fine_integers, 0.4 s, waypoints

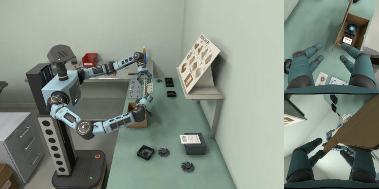R 628 -98 1037, 18 98 -9, -70 6 -71, 44, tips 18 -30 131, 19 30 131, -19 30 131, -19 -30 131. L 627 174 1029, 23 -55 -80, -93 -37 -2, 44, tips 19 30 131, 19 -30 132, -19 -30 131, -19 30 131. Base. Camera 644 -1215 1698, -3 87 -49, 100 2 -3
62752,-9818,103722,-14903,7680,4516,4380,1822,-3014,13071,1857,2986,13077,-1857,3022,13094,-1857,-3011,13095,62662,17444,102939,22298,-15227,7519,4430,1868,3031,13141,1857,-3019,13150,-1857,-2958,13123,-1857,3027,13116,0,0,0

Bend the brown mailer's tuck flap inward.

60794,-9883,102570,-16224,3437,446,4384,1822,-3036,13074,1857,2939,13095,-1857,3061,13099,-1857,-2975,13103,62613,17361,102925,22302,-15234,7520,4403,1868,3042,13144,1857,-3002,13162,-1857,-2988,13128,-1857,3060,13121,16,1,-1
